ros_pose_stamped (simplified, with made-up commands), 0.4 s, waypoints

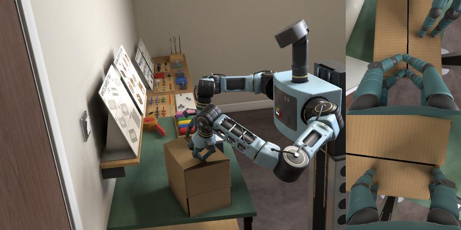R 479 -52 1035, 23 5 -97, 25 -97 1, 112, tips 18 -66 131, 19 67 131, -19 66 131, -19 -66 131. L 514 101 1049, 7 -49 -87, -99 -12 -1, 0, tips 19 5 131, 19 -8 131, -19 -4 129, -19 10 130. Base. Camera 823 1418 1756, -15 -92 -37, -97 21 -11
right_pose: {position: {x: 0.4792, y: -0.0518, z: 1.0349}, orientation: {x: -0.985, y: -0.124, z: -0.119, w: 0.012}}
right_gripper: {position: 0.1117}
right_thumb: {thumb_x: 0.0181, thumb_y: -0.0663, thumb_z: 0.1307}
right_index: {index_x: 0.0186, index_y: 0.0666, index_z: 0.1313}
right_middle: {middle_x: -0.0186, middle_y: 0.0656, middle_z: 0.1308}
right_ring: {ring_x: -0.0186, ring_y: -0.0659, ring_z: 0.1309}
left_pose: {position: {x: 0.5139, y: 0.1008, z: 1.0491}, orientation: {x: 0.723, y: -0.641, z: 0.196, w: 0.167}}
left_gripper: {position: 0.0000}
left_thumb: {thumb_x: 0.0186, thumb_y: 0.0045, thumb_z: 0.1306}
left_index: {index_x: 0.0186, index_y: -0.0085, index_z: 0.1306}
left_middle: {middle_x: -0.0186, middle_y: -0.0037, middle_z: 0.1292}
left_ring: {ring_x: -0.0186, ring_y: 0.0098, ring_z: 0.1304}
base: {forward: 0.0000, left: 0.0000, turn_left: 0.000}

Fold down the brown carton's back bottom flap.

right_pose: {position: {x: 0.4803, y: -0.0519, z: 1.0329}, orientation: {x: -0.985, y: -0.124, z: -0.119, w: 0.017}}
right_gripper: {position: 0.1116}
right_thumb: {thumb_x: 0.0181, thumb_y: -0.0657, thumb_z: 0.1311}
right_index: {index_x: 0.0186, index_y: 0.0665, index_z: 0.1314}
right_middle: {middle_x: -0.0186, middle_y: 0.0645, middle_z: 0.1320}
right_ring: {ring_x: -0.0186, ring_y: -0.0656, ring_z: 0.1310}
left_pose: {position: {x: 0.5118, y: 0.1008, z: 1.0375}, orientation: {x: 0.722, y: -0.642, z: 0.193, w: 0.171}}
left_gripper: {position: 0.0003}
left_thumb: {thumb_x: 0.0186, thumb_y: 0.0035, thumb_z: 0.1296}
left_index: {index_x: 0.0186, index_y: -0.0048, index_z: 0.1292}
left_middle: {middle_x: -0.0186, middle_y: -0.0016, middle_z: 0.1289}
left_ring: {ring_x: -0.0186, ring_y: 0.0052, ring_z: 0.1295}
base: {forward: 0.0000, left: 0.0001, turn_left: 0.000}
